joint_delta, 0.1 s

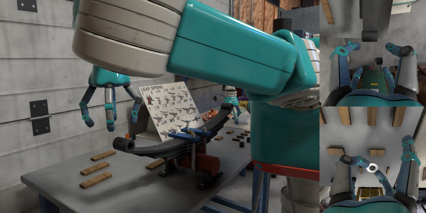R joints 46 100 -64 109 -85 66 -18, 356 -516 78, 0 -1 -100, -78 -63 0, 22, tips 0 -19 111, 81 0 119, 0 17 111, -81 0 119. L joints 72 89 -50 117 -73 99 -93, 376 367 263, -1 -1 -100, -78 -63 1, 77, tips 0 45 123, 45 0 123, 0 -45 123, -45 0 123. Torso joints 428. Base. Camera 18 755 381, 51 -84 -17, -86 -52 -3

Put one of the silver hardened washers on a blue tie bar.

R542506537584509560506485t500504498i498500501m500495497r502500501 L500500500500500499500499t500500500i500500500m500500500r500500500
